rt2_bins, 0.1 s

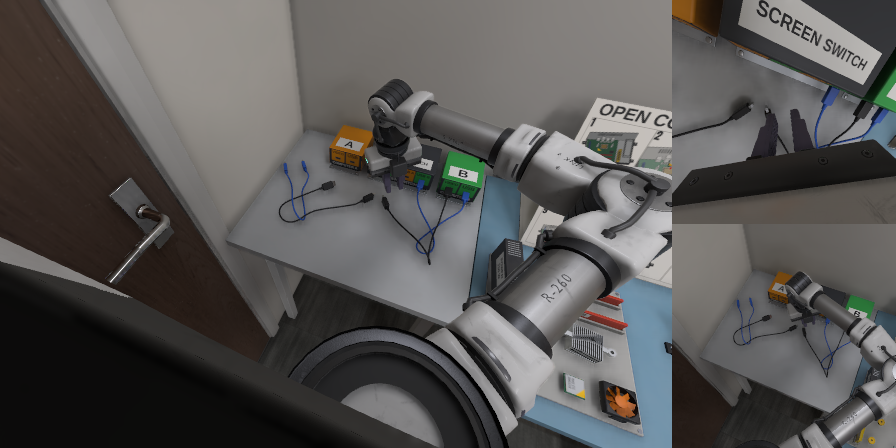R 742 81 55, 11 -15 -98, 56 -81 19, 19. Camera 238 27 574, 54 22 -81, 37 -93 0

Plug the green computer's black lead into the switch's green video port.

0 126 129 127 126 127 128 210
